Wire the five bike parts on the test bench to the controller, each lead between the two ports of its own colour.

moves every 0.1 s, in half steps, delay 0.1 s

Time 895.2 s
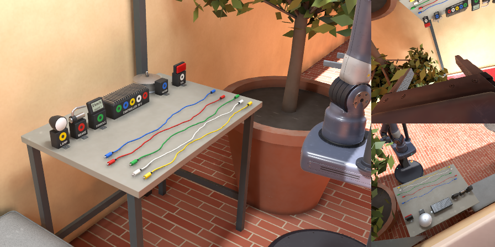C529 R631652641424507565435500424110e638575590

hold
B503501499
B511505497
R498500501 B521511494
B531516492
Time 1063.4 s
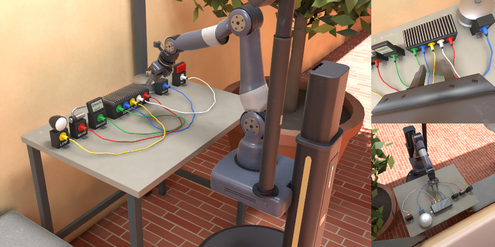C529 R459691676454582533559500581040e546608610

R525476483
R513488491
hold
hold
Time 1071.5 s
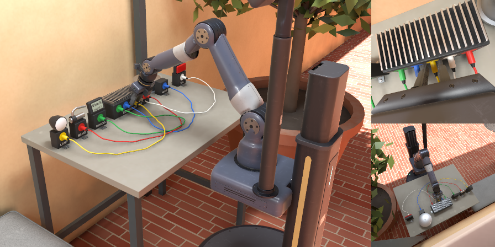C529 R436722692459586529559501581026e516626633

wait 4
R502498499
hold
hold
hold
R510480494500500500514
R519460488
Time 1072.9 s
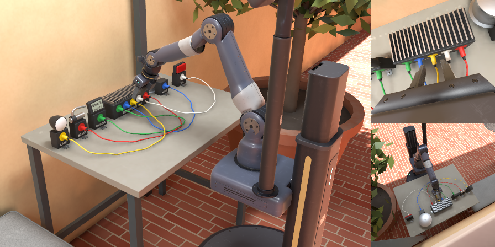C529 R442711688459586529559501581040e524619627

R560420459
R560426459
R557434461
R548448466
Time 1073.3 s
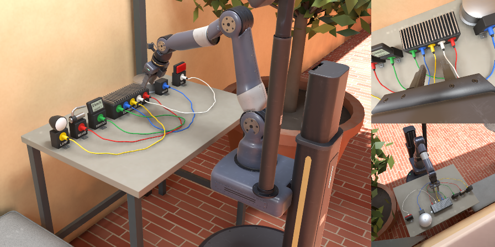C529 R454694679459586529559501581040e539610615

R535464476
R525474483
R515486491
R505494497
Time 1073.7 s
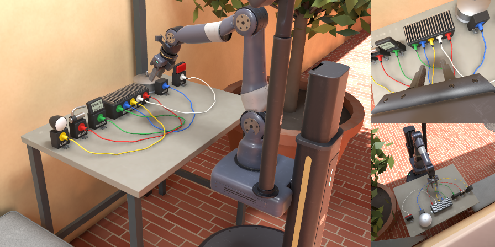C529 R462685673459586529559501581040e549607608

hold
hold
hold
R487510509500500500484
R474522520
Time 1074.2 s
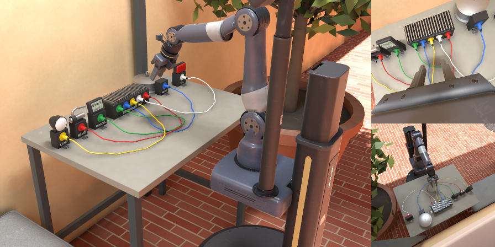C529 R462685673459586529559501581040e549607608

R459536531
R450546537
R445560540
R444568542
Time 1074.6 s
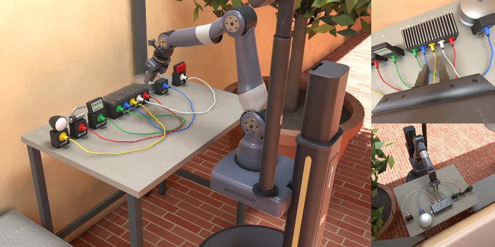C529 R453693680459587529559501581024e540610615

R447572538
R452576535
R462572528
R472562520
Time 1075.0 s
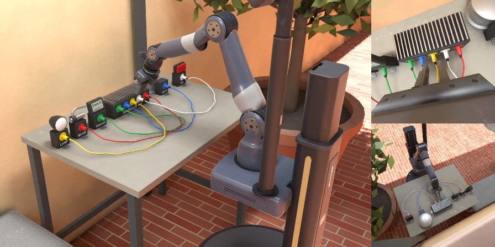C529 R441710688459587529559501581024e525618626

R483546512
R490536508
R497530503
R500528502
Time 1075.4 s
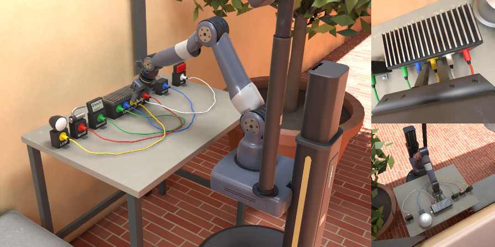C529 R438720691459587529559501581024e518624631

R502516499
R502504499
hold
R502498500502500500476
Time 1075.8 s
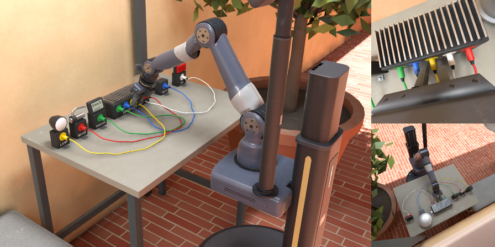C529 R437723691459586529559501581024e517626632

hold
R502498499500500500500
hold
hold
hold
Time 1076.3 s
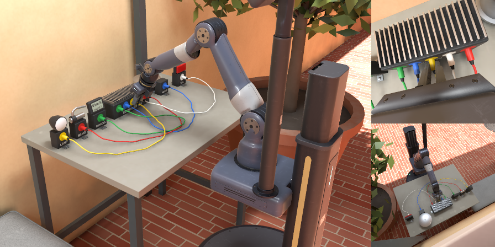C529 R438723691459586530559500581013e517625632

R505498497
R508498494
R512498493
R517498490
R517496488
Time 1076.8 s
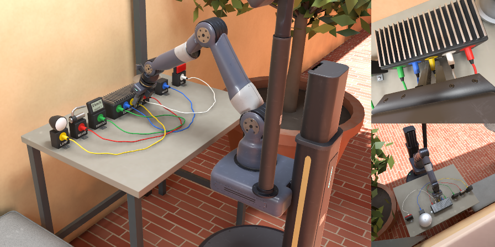C529 R438723691459586530559500581013e517625632

R517496488
hold
hold
R502500500
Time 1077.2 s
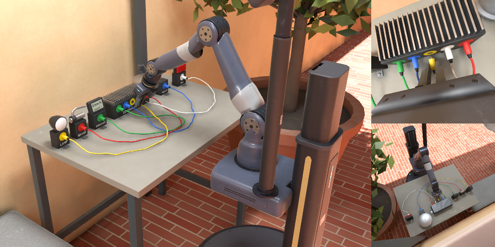C529 R441723689459586530559500581013e519624631

hold
hold
R500498502499500498500
R498498501495500495500
R497498503
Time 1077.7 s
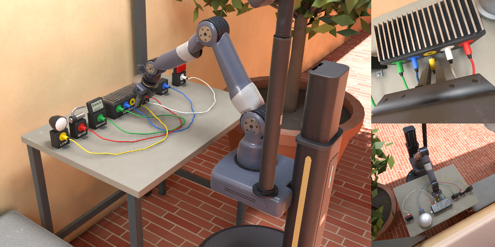C529 R440723689460587529559500581013e518624631

R495498505
R492498508
R487498509
R484498513
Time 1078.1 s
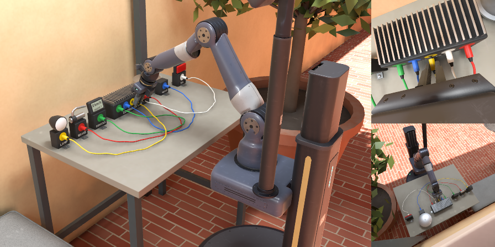C529 R439723690461588527559501581013e517625632

R482498514
R482498514
R483498512
hold
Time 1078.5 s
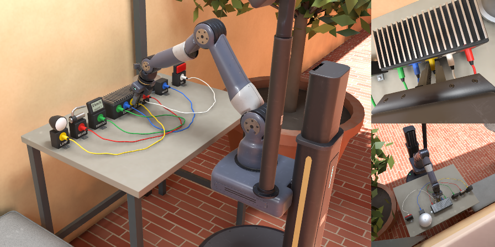C529 R437723691463589526559500581013e515627633

R483498512
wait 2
R490498508
R498498501
R502498499
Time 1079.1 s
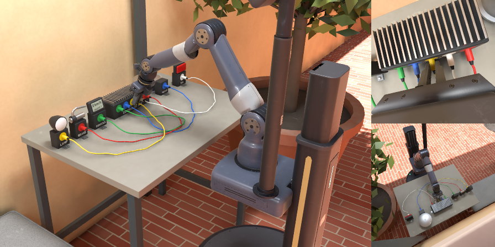C529 R437723691463589527559500581013e515627633

R505498497
hold
hold
R505498497500500500513
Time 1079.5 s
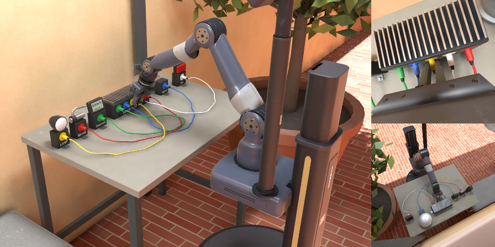C529 R438723691461588528559500581013e516626633

hold
hold
hold
hold
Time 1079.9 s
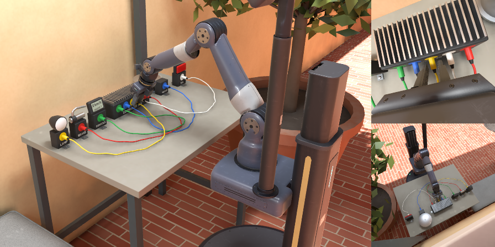C529 R438723691461588528559500581026e516626632

hold
R507480496500500500514
R517458490
R530440481
R538428472
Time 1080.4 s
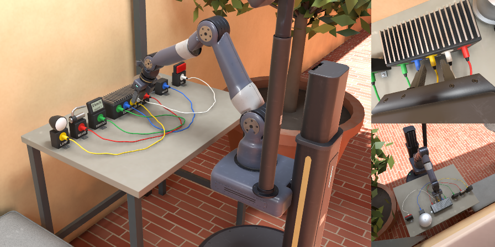C529 R440717689461588528559500581040e519623631

R548420466
R555418462
R559422461
R560424459
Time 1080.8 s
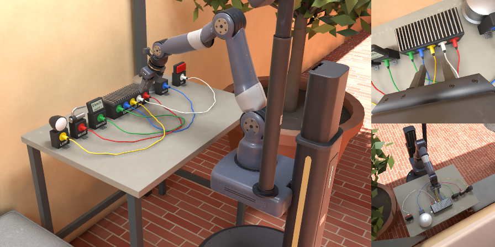C529 R451700681461588528559500581040e531614621

R555434462
R548448466
R537464474
R527472482
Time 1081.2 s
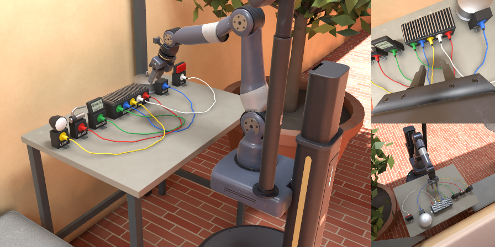C529 R462688673461588528559500581040e545608610

R515486491
hold
hold
hold
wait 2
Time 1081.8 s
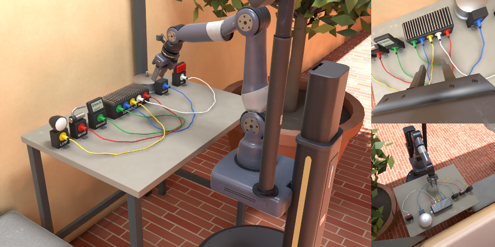C529 R464685672461588528559500581040e550607607

R500500502
hold
R500498500
hold
hold
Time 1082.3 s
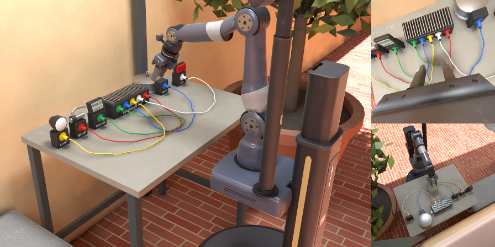C529 R464685672461588528559500581040e549607607

hold
hold
hold
hold
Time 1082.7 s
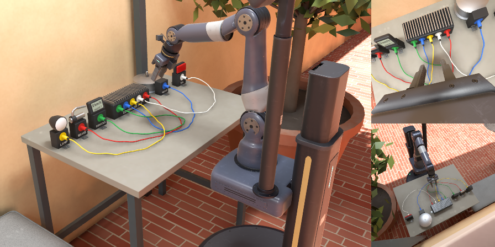C529 R464685672461588528559500581040e549607607

hold
hold
hold
hold
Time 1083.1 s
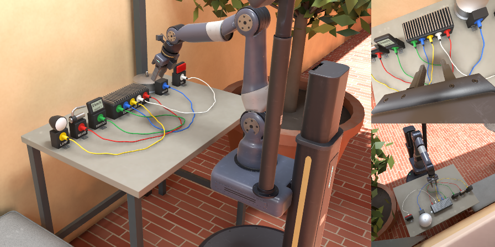C529 R464685672461588528559500581040e549607607

done
